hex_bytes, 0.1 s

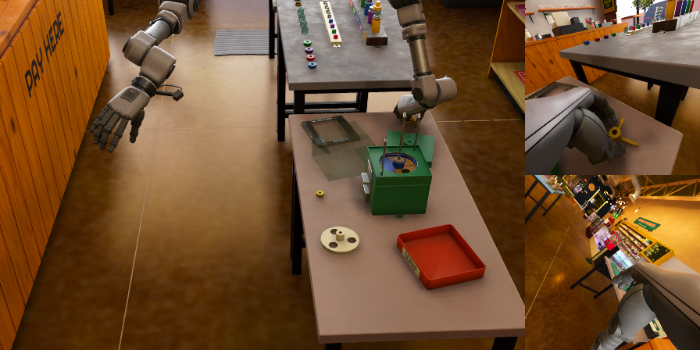R -361 895 1396, -36 90 -24, -35 -37 -86, 96, tips 15 -12 123, 26 105 124, 5 106 125, -16 106 122, -40 102 103. L 496 1155 1947, 19 91 36, 89 0 -46, 34, tips 15 -22 125, 23 -71 125, 5 -72 126, -12 -42 61, -27 -38 55. Base. Camera 1179, 0 58 81, 100 1 0

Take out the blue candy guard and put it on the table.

8008008008008008000008008008008008008008008008008008008008008008008008008008008008009D28008008008008008008008008008008008007F980B80F800800800
